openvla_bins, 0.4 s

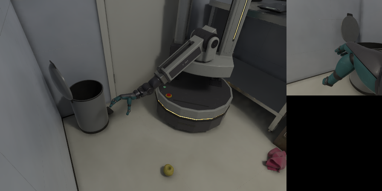R -149 86 1077, -40 89 -20, -89 -43 -13, 93, tips 15 -10 122, 21 104 119, 4 105 123, -13 106 119, -29 101 99. Camera 1095, 0 -77 -64

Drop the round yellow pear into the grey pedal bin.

181 181 133 122 138 119 255 128 128 128 128 128 128 128 128 128 128 128 128 128 128 128
